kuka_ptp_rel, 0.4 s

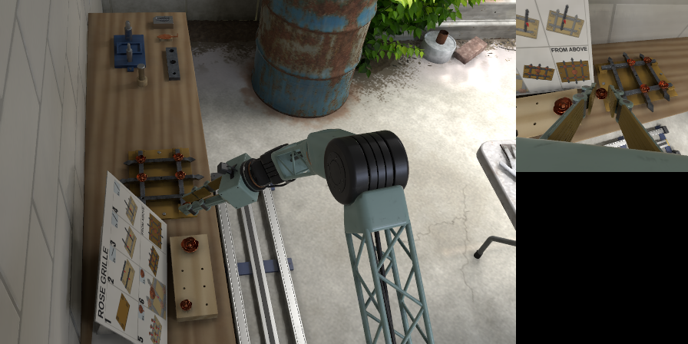R joints -8 50 94 74 40 55, 935 332 841, 22 66 -72, 94 -33 -2, 29. Torso joints 31. Base. Camera -32 452 2185, 61 -20 -77, -17 -98 11

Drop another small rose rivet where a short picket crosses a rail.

PTP_REL {A1 0.13, A2 4.61, A3 -10.71, A4 -6.90, A5 1.80, A6 8.95}
GRIP(0.0)
